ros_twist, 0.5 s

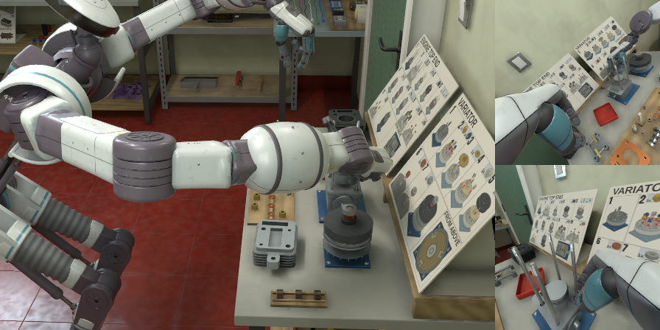R 879 -182 105, -23 50 -83, 91 42 0, 0, tips 21 49 153, 24 76 154, 9 55 79. L 723 156 287, 0 1 -100, -94 34 0, 8, tips 21 -38 153, 23 -78 155, 9 -54 93. Base. Camera 686 -1513 896, -5 87 -49, 100 5 -1

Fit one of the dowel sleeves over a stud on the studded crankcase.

right_twist: {linear: {x: 0.000, y: 0.000, z: -0.020}, angular: {x: 0.00, y: 0.00, z: 0.00}}
right_gripper: {position: 0.000}
right_thumb: {thumb_x: 0.003, thumb_y: -0.002, thumb_z: 0.001}
right_index: {index_x: 0.000, index_y: 0.003, index_z: 0.001}
right_middle: {middle_x: 0.000, middle_y: 0.002, middle_z: -0.002}
left_twist: {linear: {x: 0.000, y: 0.000, z: 0.000}, angular: {x: 0.00, y: 0.00, z: 0.00}}
left_gripper: {position: 0.008}
left_thumb: {thumb_x: 0.000, thumb_y: 0.000, thumb_z: 0.000}
left_index: {index_x: 0.000, index_y: 0.000, index_z: 0.000}
left_middle: {middle_x: 0.000, middle_y: 0.000, middle_z: 0.000}
cmd_vel: {linear: {x: 0.000, y: 0.000}, angular: {z: 0.000}}
